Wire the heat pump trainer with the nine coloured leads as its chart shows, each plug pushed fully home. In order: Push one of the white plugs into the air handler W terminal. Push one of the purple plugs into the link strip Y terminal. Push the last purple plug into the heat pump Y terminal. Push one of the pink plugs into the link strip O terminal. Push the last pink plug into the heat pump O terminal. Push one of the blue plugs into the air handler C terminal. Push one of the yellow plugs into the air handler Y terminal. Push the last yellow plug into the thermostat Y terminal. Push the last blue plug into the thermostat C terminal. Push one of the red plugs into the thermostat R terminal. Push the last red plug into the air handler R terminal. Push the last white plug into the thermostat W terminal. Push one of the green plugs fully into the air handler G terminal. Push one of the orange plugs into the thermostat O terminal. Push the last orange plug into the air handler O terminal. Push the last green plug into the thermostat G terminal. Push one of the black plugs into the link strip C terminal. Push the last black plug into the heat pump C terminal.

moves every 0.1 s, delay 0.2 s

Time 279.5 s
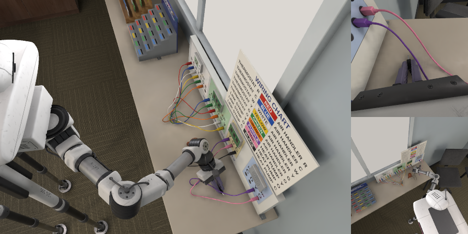C558 R552764321543571444421500439011e466691296

R504494511500484499500
R504495511500482499500e490489492
R504494511500482500500e490489492
R504491510500483500500
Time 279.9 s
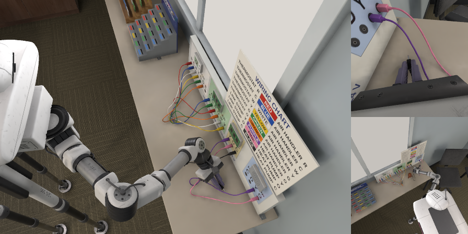C558 R553761325552571453433500426011e463688293

R504482507500486500500
R503472505500489500500
R503461503500492500500
R502456500500493500500
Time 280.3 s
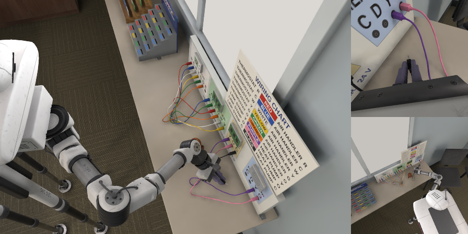C558 R555756329563570467453500412011e458683289

R503460499500490500500
R504468499500487500500e482489490
R505478499500485500500e483503487
R506486498500483500500e483506486
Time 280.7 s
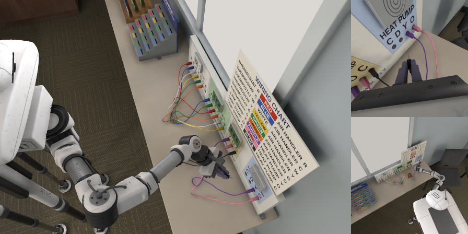C558 R556739330567570475466500406011e452673287

R506495498501482500500
R506502498501482499500
R506508498500482499500
R506510499500482500500
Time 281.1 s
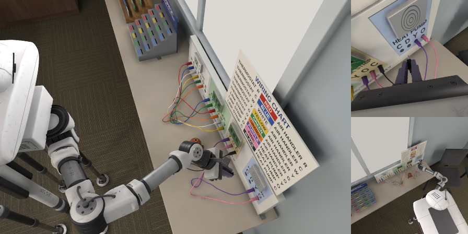C558 R558732329570571493490500401011e445674281

R506510498500482500500
R506511499500483499500
R508513500500486499500
R511516502500490499500
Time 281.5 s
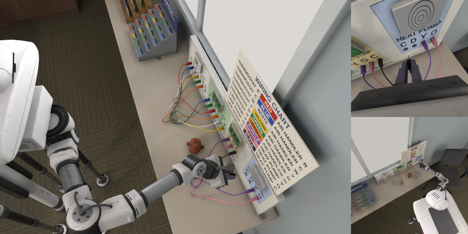C558 R561736329570570512517500401011e442679278

R513516503500495500500
R512514504
R509508503500500500500
R505503502
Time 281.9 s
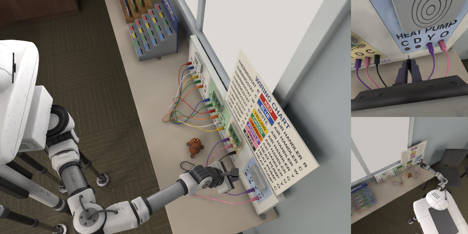C558 R565743329568570523532500405011e445686278

R503500500
hold
hold
hold
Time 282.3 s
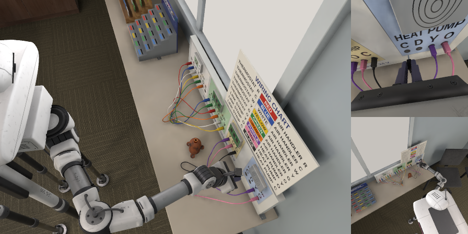C558 R568745330568570523532500405011e448688280

hold
R502500501
R504499503500501500500
R506499503
R507499503
R508500503
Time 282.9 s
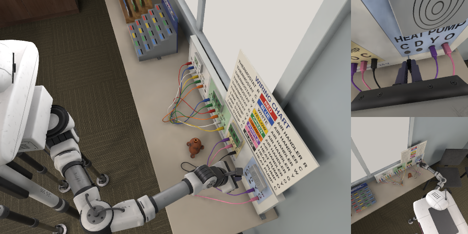C558 R569745331568570523531500405011e448688280

R509500503
R510500504
R512501504
R510501504
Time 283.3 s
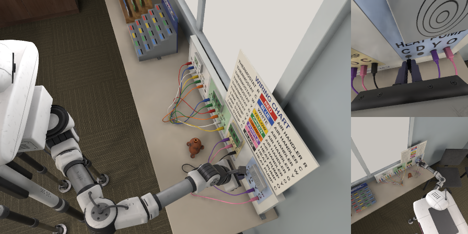C558 R572744332568570522531500405011e451688282

R509501503
hold
hold
R504501502500500498517
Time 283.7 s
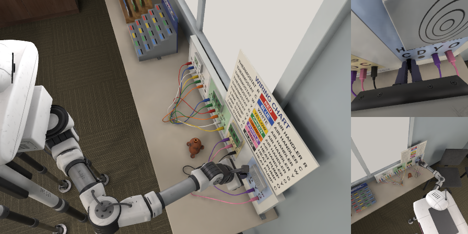C558 R574744332567571522531500405011e453688284

R501501501
hold
hold
hold
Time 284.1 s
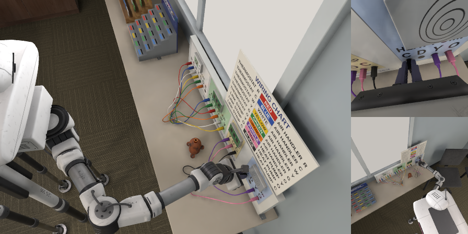C558 R574744332568570522531500405012e453688284

hold
hold
hold
hold
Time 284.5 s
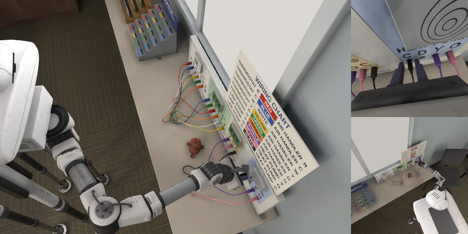C558 R574745333568569522531500405028e453689284

R497493499
R493486497
R486477495
R479471493
R472466491
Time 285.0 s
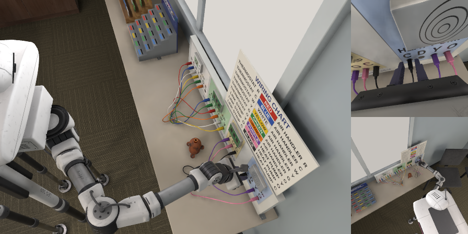C558 R573743332569569522531500405028e451687283

R468463489e469475488
R467461489e466475489
R467461489e466477491
R467461489e466481492
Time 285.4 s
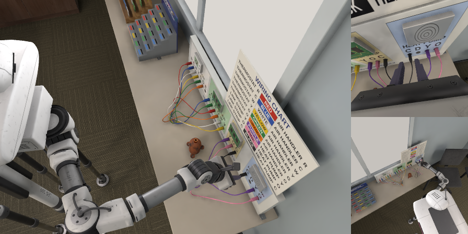C558 R561727328569569522531499405028e440677277

R468461490
R472467491
R478474493e479499494
R487484496e489508494
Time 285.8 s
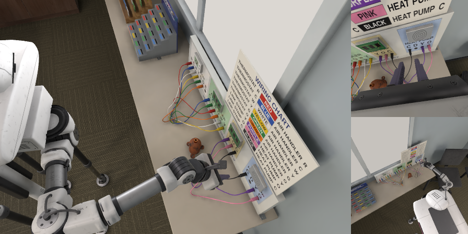C558 R547710323569569522531499405028e425669273

R495493498e498510496
hold
hold
R500500499
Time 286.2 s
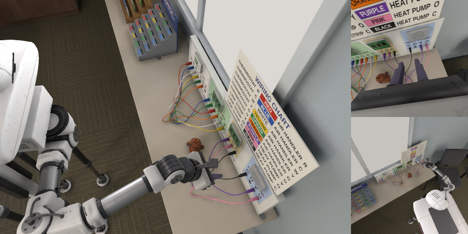C558 R540702321569569522531500405028e419670271

hold
hold
hold
hold
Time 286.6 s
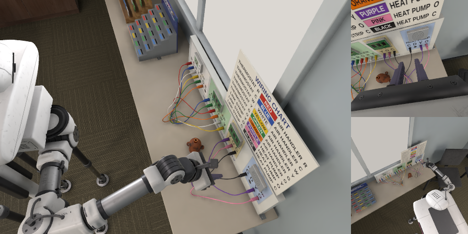C558 R540702321569569522531500405028e419670271

hold
hold
hold
hold
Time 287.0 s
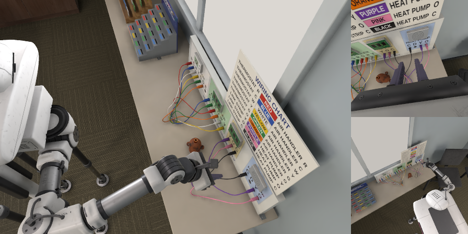C558 R541702321569569522531500405028e419670271

hold
hold
hold
hold
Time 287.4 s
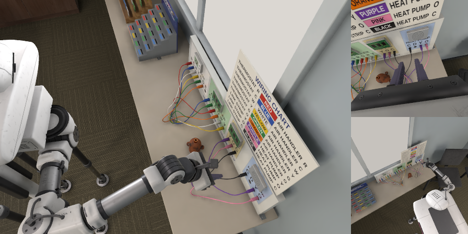C558 R541702321569569522531500405028e419670271

done
